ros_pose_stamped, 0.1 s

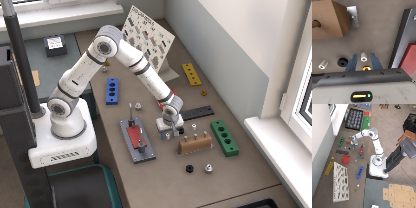R 484 -183 758, -1 22 -98, -100 -1 1, 41. Base. Camera 69 -1370 2015, 22 73 -65, 96 -29 0
pose: {position: {x: 0.4835, y: -0.1826, z: 0.7578}, orientation: {x: -0.706, y: 0.700, z: 0.079, w: 0.074}}
gripper: {position: 0.0414}
base: {forward: 0.0000, left: 0.0000, turn_left: 0.000}

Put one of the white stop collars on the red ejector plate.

pose: {position: {x: 0.4835, y: -0.1825, z: 0.7576}, orientation: {x: -0.706, y: 0.700, z: 0.078, w: 0.074}}
gripper: {position: 0.0014}
base: {forward: 0.0001, left: 0.0000, turn_left: 0.000}
